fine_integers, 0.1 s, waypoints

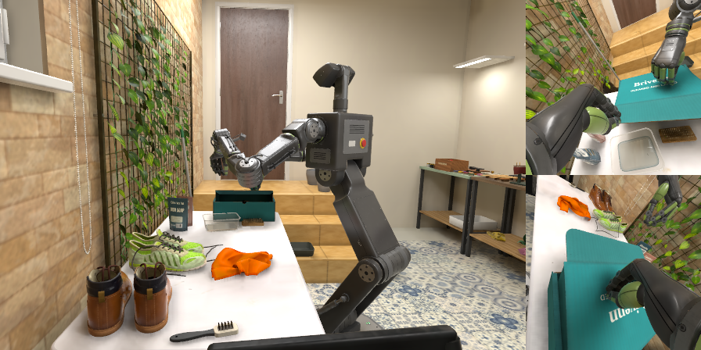R 451 112 155, -8 14 -99, -17 97 15, 0, tips 14 43 124, 21 52 125, 4 51 125, -13 51 121, -28 53 109. L 421 339 268, 5 -26 -97, -94 32 -13, 0, tips 15 -41 124, 21 -51 126, 4 -50 125, -12 -51 121, -28 -53 109. Base. Camera -827 1253 467, 73 -67 -13, -68 -73 2
45064,11157,15525,2779,-30564,-2238,0,1445,4284,12398,2123,5226,12482,394,5068,12487,-1295,5076,12135,-2798,5310,10938,42097,33883,26762,17380,-24601,3667,0,1485,-4061,12419,2083,-5093,12567,412,-5037,12492,-1232,-5115,12140,-2787,-5306,10869,0,0,0

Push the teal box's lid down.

44588,11496,13497,2834,-30916,-1797,0,1479,4602,12275,2162,5227,12473,421,4927,12499,-1295,5069,12135,-2792,5307,10939,40529,32170,28077,13722,-27924,967,0,1585,-4461,12319,2083,-4793,12467,412,-4937,12492,-1231,-5058,12135,-2780,-5302,10870,-23,18,4
